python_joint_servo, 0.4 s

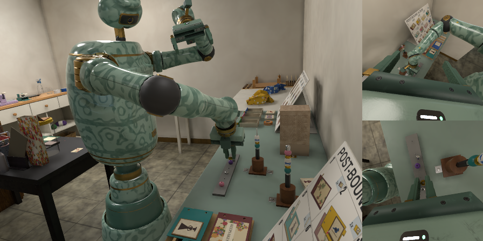R joints 87 39 -106 103 -112 57 -29, 466 -97 849, 6 38 -92, 98 -20 -2, 14. L joints 99 23 -54 126 -123 85 -1, 364 -66 1250, 26 -79 -56, -96 -22 -15, 110. Torso joints 319. Base. Camera 483 -941 1232, -21 94 -27, 98 18 -11
right.servo_j([1.526, 0.674, -1.843, 1.796, -1.956, 0.991, -0.503])
right.gripper.move(0.014)
left.servo_j([1.722, 0.400, -0.942, 2.195, -2.149, 1.483, -0.010])
left.gripper.move(0.110)
torso.move(0.319)
base.move(0.000, 0.000, 0.000)

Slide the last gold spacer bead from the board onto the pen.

right.servo_j([1.688, 0.692, -1.769, 1.850, -1.973, 1.169, -0.244])
right.gripper.move(0.010)
left.servo_j([1.723, 0.399, -0.941, 2.194, -2.148, 1.484, -0.010])
